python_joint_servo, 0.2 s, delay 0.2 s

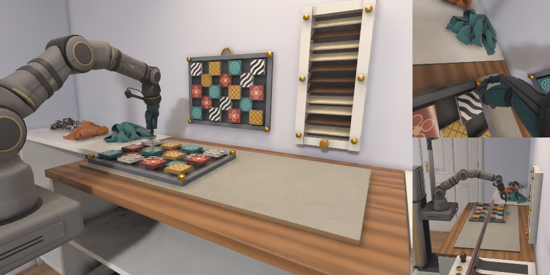R joints -12 47 -6 58 13 59 -26, 604 116 74, -28 -16 -95, 82 48 -32, 0, tips 28 66 79, 23 93 102, 5 34 54. Torso joints 476. Base. Camera -126 -616 270, 82 54 -21, 55 -84 -1
arm.servo_j([-0.211, 0.819, -0.098, 1.005, 0.225, 1.032, -0.457])
arm.gripper.move(0.000)
arm.move_thumb(0.028, 0.066, 0.079)
arm.move_index(0.023, 0.093, 0.102)
arm.move_middle(0.005, 0.034, 0.054)
torso.move(0.476)
base.move(0.000, 0.000, 0.000)

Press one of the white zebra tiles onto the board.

arm.servo_j([-0.019, 0.509, 0.043, 1.636, 0.424, 0.553, -0.788])
arm.move_index(0.024, 0.093, 0.102)
arm.move_middle(0.005, 0.033, 0.054)
